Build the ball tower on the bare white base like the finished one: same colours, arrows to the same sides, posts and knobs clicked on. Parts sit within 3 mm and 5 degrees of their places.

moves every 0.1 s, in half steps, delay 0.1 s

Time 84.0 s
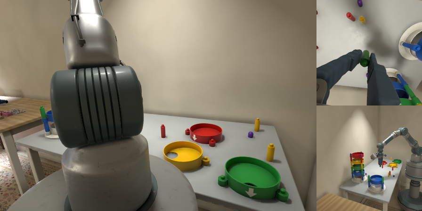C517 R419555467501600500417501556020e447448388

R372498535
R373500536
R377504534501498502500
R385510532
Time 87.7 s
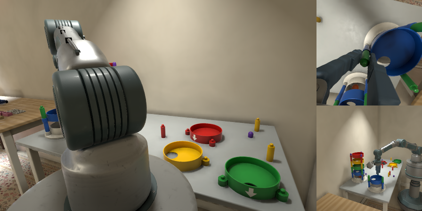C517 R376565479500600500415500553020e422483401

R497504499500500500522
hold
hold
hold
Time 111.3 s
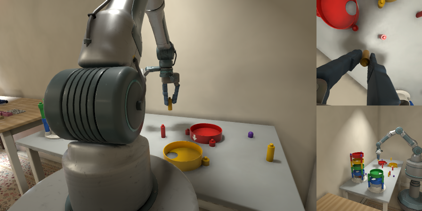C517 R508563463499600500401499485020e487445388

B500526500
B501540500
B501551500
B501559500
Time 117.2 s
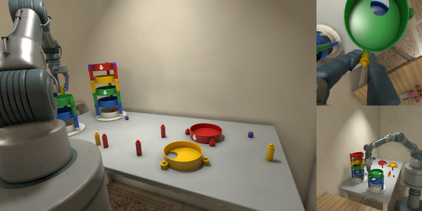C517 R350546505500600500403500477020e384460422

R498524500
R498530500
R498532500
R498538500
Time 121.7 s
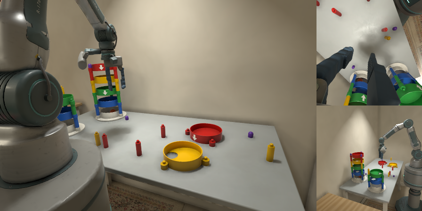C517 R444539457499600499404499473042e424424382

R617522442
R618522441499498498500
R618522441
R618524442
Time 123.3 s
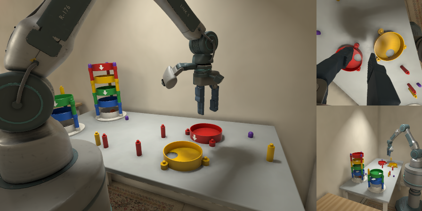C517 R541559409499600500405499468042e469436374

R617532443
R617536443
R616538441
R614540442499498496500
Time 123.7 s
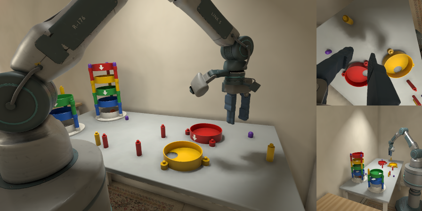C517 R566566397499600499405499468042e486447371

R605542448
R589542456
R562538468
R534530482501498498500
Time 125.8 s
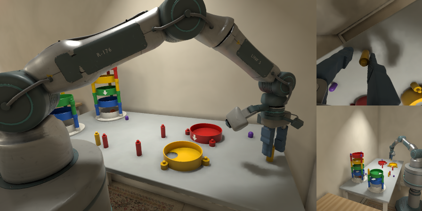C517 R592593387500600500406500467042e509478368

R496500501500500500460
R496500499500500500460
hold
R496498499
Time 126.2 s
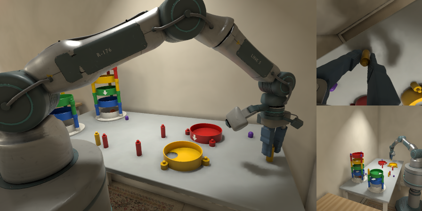C517 R592593387500600500406500467020e509478368

R491484501
R483468505
R456454516
R426452529500502500500
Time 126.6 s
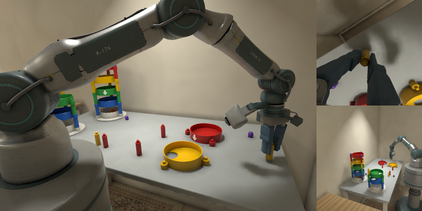C517 R591590388500600500406500467020e507475368

R401450539
R391452544499502502500
R386456547
R384460547
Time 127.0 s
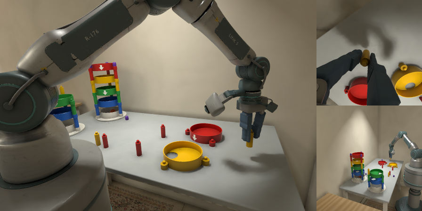C517 R573580395501600500405501468020e495458371

R383464547499502502500
R382464549
R382466549
R381466549501502503500
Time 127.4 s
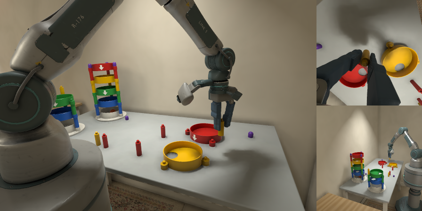C517 R549572405501600499405501469020e480444375

R381468549
R381468549
R381470550499502502500
R381470550
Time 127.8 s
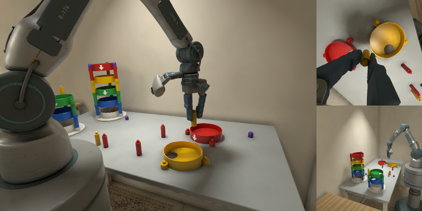C517 R525565415501600500405501470020e464434377

R382470549
R382470549501502503500
R379472550
R380474551
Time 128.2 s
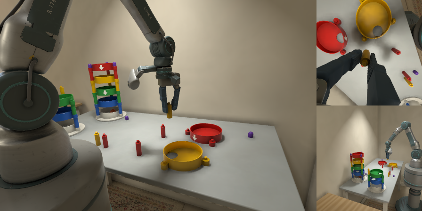C517 R501558424501600499404501471020e449427377

R380474551
R380474551501502502500
R380474551
R379474549
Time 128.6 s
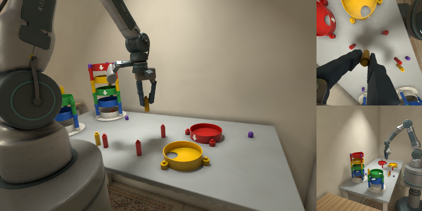C517 R477552435502600500404501472020e437423376

R379476550499502502500
R378476552
R379478552501502504500
R379478553
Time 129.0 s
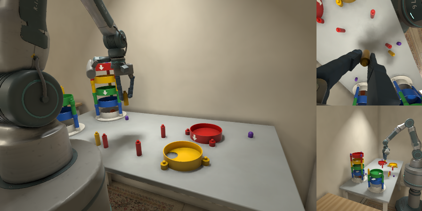C517 R453547445502600499404502474020e427422376

R380478552501502502500
R378480552
R376482551
R378482552499502502500
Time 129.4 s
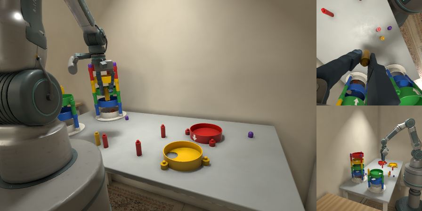C517 R429542455501600500403501475020e420423379

R378482552
R377486552
R377488553501502504500
R377490553
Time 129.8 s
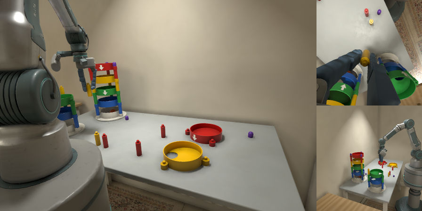C517 R404538465502600499403501476020e412425386

R385496549
R397504545
R424514533500502500500
R452518521
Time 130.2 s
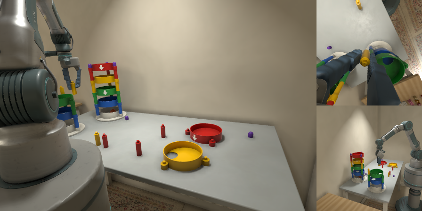C517 R381537474500600499403500476020e403431395

R477514509
hold
hold
R498504501
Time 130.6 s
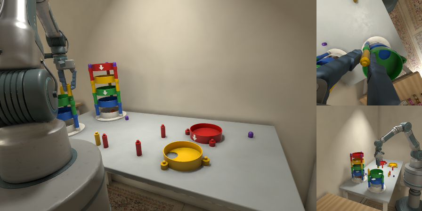C517 R375539477500600499403500477020e400433398

R497508503
R497512503
R498514502502500500500
R498514502
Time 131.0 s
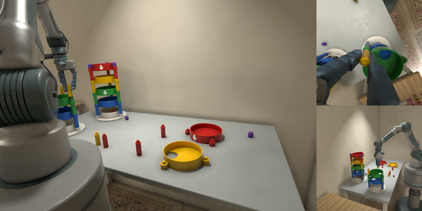C517 R375540478500600499403500477020e400434399

R498512500
R498512500
R498514500
R498514500
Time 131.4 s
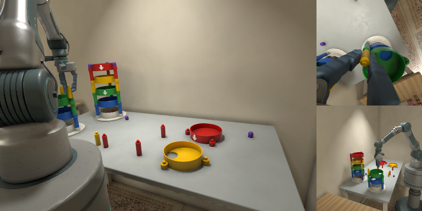C517 R376543478500600500403500477020e399434400

R498514500
R498512498
R497514497
R496512499
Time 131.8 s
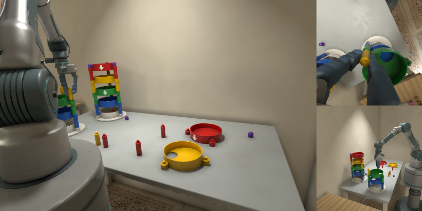C517 R376545478500600500403500477020e399435400

R498514500
R498516500
R498520500
R498526500
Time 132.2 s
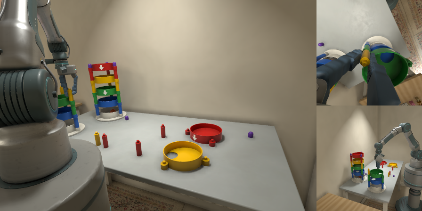C517 R376546477500600501403500477020e399435401

R498530500
R496536499
R496538499
R496502499
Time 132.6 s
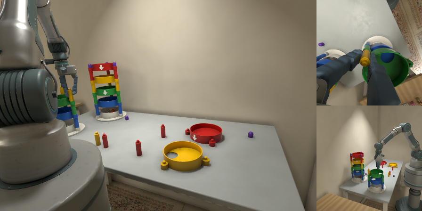C517 R376546478501600501403501477020e399436401

hold
R498502500
hold
R498502498
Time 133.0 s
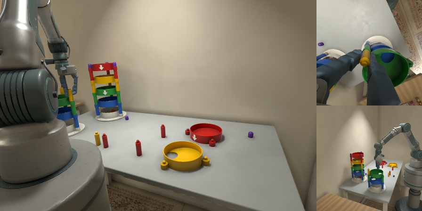C517 R376546478500600501403500477020e399435401

hold
R498502498498500500522
hold
hold
R496502499500500500500
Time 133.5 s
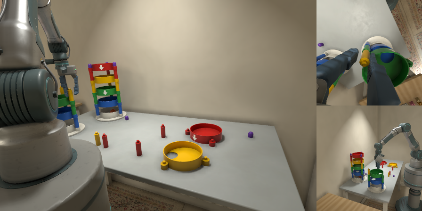C517 R376546477500600500403500477040e399435401

hold
hold
R498494502
R496476501
R494454499
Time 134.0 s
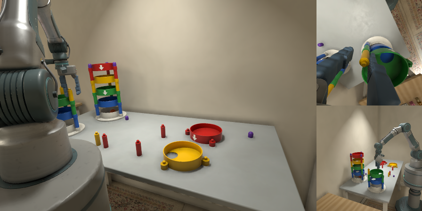C517 R376546477500600500403500477042e399435401

R493434496
R497430495
R507446487498496500500
R525476471498492500500
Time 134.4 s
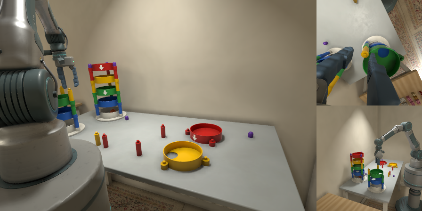C517 R375534477500600500403500477042e400432396

R545506451500490500500
R561530433500488500500
R569550423500486500500
R569562423498484499500
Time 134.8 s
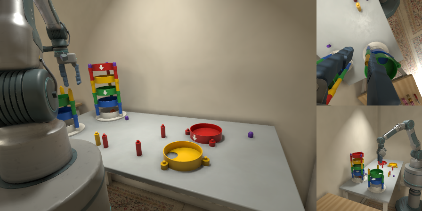C517 R384533468500600500404500471042e405427388

R567570423499484497500
R567572426499484497500
R565576429501484498500
R562580431500484500500
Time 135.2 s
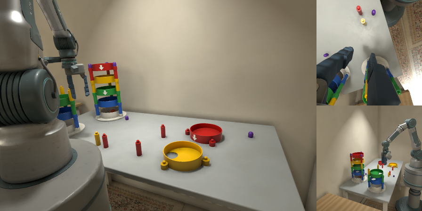C517 R399546452500600500409500460042e411423381

R560586433498484499500
R556586438499486497500
R546586448499486497500
R535576460501488498500
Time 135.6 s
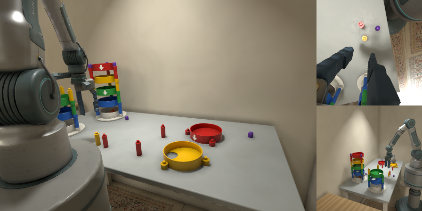C517 R412563438499600500414499449042e414424383

R519560476501492498500
R508538488501494498500
R501518496
R498506499498500499500
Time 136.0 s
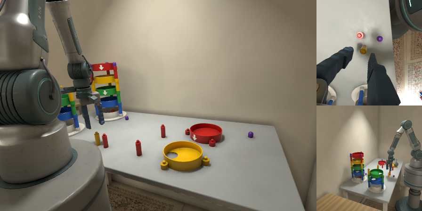C517 R417576433500600500417500444042e416427391

hold
hold
R495514504
R494530505
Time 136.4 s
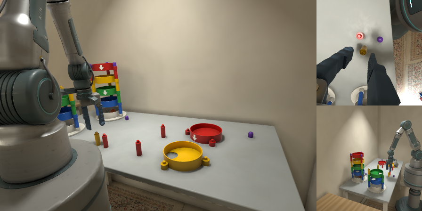C517 R417576432500600499418500443042e416428392

R497542508502500501500
R503548507
R505550503
R503550502
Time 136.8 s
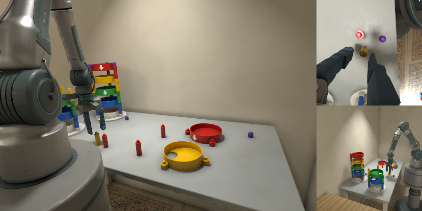C517 R417584434500600500418500443042e416432399

R501540503
R499528502
R499514502
R498506499
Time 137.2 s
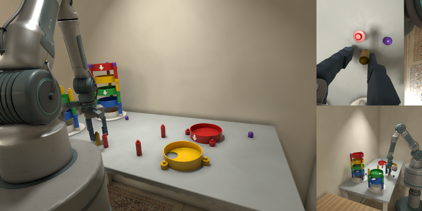C517 R418592434499600500418500443042e417437407

hold
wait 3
R496502499
hold
hold
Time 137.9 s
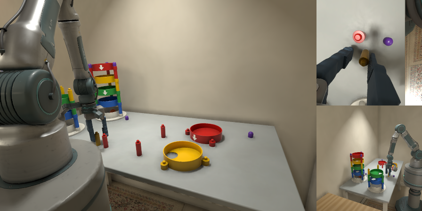C517 R418593434499600500418500443042e417438408

hold
R496502499500500500460
R496502499500500500460
R497502501499500497460
R498502499499500497474
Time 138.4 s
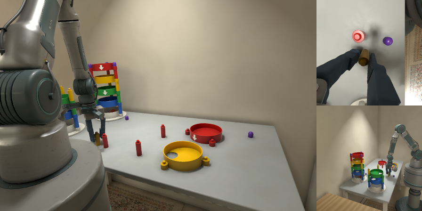C517 R418593434499600500417500444020e417438408

hold
hold
R496490499
R491472499
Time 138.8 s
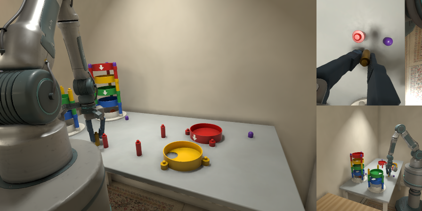C517 R418593434500600500417500444020e416438408

R474450499
R445430499500502500500
R418420502500504500500
R403420507
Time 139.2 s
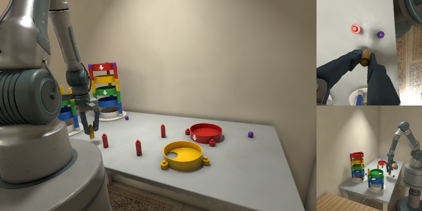C517 R411581434501600501417501444020e413432398

R398424511497504501500
R395426516
R392430522499504502500
R392432528
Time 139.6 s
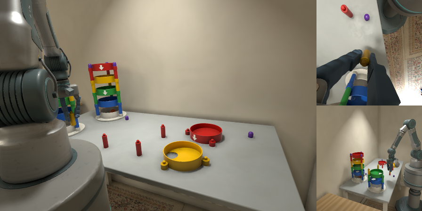C517 R391564437501600500416501446020e406425385

R393434534499504502500
R395436543499504502500
R397440549499504502500
R397442555501504503500
